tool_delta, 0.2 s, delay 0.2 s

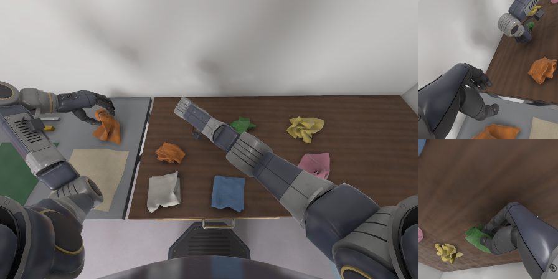R 98 615 436, 98 18 12, -18 98 -2, 2, tips 16 33 124, 21 50 125, 5 51 127, -13 47 121, -28 49 109. L -370 469 391, 19 97 15, -75 25 -61, 40, tips 15 -19 125, 21 -74 126, 4 -75 125, -12 -75 122, -28 -77 109. Base. Head 0 57. Camera 1471, 0 84 54, 100 0 0

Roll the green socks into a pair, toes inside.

R508504495499496499498t505541479i498477488m500485492r500500500l500500500 L500500500500500500499t500500500i500500500m500500500r500499500l500499500
